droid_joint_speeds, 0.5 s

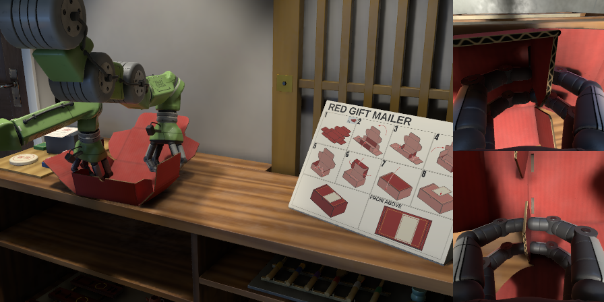R joints -14 42 22 20 45 -130 -31, 564 -86 45, -32 -11 -94, -6 99 -10, 0, tips 18 -9 129, 18 6 130, -18 8 130, -18 -7 130. L joints -18 -14 48 67 31 -119 -36, 482 113 10, 12 13 -98, 3 99 14, 0, tips 18 13 132, 18 -4 128, -18 -4 128, -18 8 131. Torso joints 753. Base. Camera -592 -930 572, 83 46 -31, 48 -88 -2

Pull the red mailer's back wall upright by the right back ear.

[0.00, 0.00, 0.00, 0.00, 0.00, 0.00, 0.00, 1.00, 0.000, 0.000, 0.000, 0.000, 0.000, 0.000, 0.000, 0.000, 0.000, 0.000, 0.000, 0.000, 0.02, -0.02, 0.03, 0.02, 0.02, -0.03, 0.00, 0.85, 0.000, 0.021, -0.002, 0.000, -0.027, 0.003, 0.000, -0.025, 0.003, 0.000, 0.021, 0.001, 0.000, 0.000, 0.000, 0.000]
